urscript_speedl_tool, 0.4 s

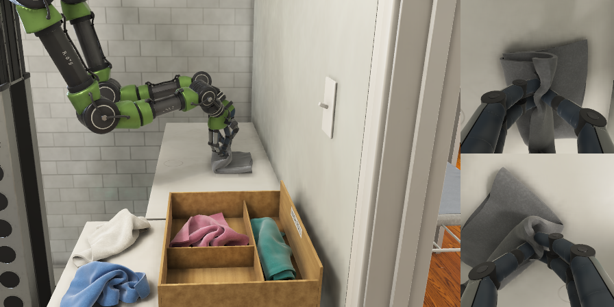R -25 526 1568, 6 100 7, -67 9 -74, 0, tips 0 -10 144, 12 4 146, -12 2 147. L -12 529 1704, 9 100 -2, 98 -9 -19, 0, tips 0 12 144, 12 -4 147, -12 -3 146. Base. Camera 602, 0 32 95, 100 -1 0

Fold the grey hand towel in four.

speedl(in_tool([0.041, -0.025, 0.066, 0.09, 0.01, 0.08]), a=5) # right
rq_move(255) # right
set_thumb([0.000, 0.000, 0.000]) # right
set_index([0.000, 0.000, 0.000]) # right
set_middle([0.000, 0.000, 0.000]) # right
speedl(in_tool([0.007, 0.038, 0.069, -0.07, -0.01, 0.00]), a=5) # left
rq_move(255) # left
set_thumb([0.000, 0.000, 0.000]) # left
set_index([0.000, 0.000, 0.000]) # left
set_middle([0.000, 0.000, 0.000]) # left
set_base([0.000, 0.000, 0.000])
